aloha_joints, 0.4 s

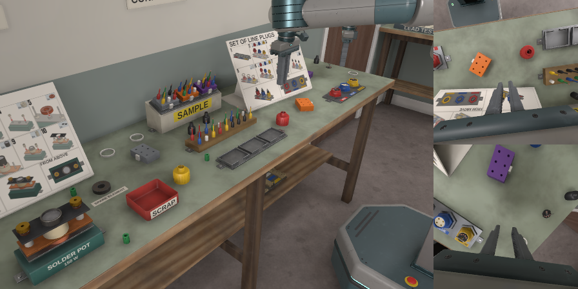R joints 90 47 -115 100 -94 66 26, 593 -304 76, -1 0 -100, 47 -88 -1, 34. L joints 84 44 -98 105 82 -79 62, 589 236 127, 0 0 -100, 0 100 0, 16. Torso joints 777. Base. Camera -172 1404 651, 59 -62 -52, -72 -70 0
[1.471, 0.763, -1.716, 1.828, 1.437, -1.379, 1.080, 0.12, 1.571, 0.819, -2.003, 1.744, -1.645, 1.145, 0.453, 0.26, 0.777, 0.000, 0.000, 0.000]

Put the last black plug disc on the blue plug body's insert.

[1.476, 0.765, -1.714, 1.830, 1.442, -1.383, 1.081, 0.12, 1.530, 0.778, -1.951, 1.382, -1.522, 1.159, 0.905, 0.26, 0.774, 0.000, 0.000, 0.000]
